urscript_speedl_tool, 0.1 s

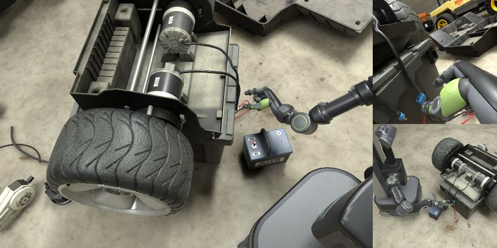R 128 887 564, -91 37 16, 17 0 99, 23, tips 16 23 114, 18 75 113, 7 49 70, -12 46 63, -26 44 58. Camera 1119, -9 88 47, 99 10 0

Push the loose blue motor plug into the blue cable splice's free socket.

speedl(in_tool([-0.003, -0.001, 0.042, -0.12, 0.02, -0.05]), a=5)
rq_move(185)
set_thumb([0.000, 0.000, 0.000])
set_index([0.000, 0.000, 0.000])
set_middle([0.000, 0.000, 0.000])
set_ring([0.000, 0.000, 0.000])
set_little([0.000, 0.000, 0.000])
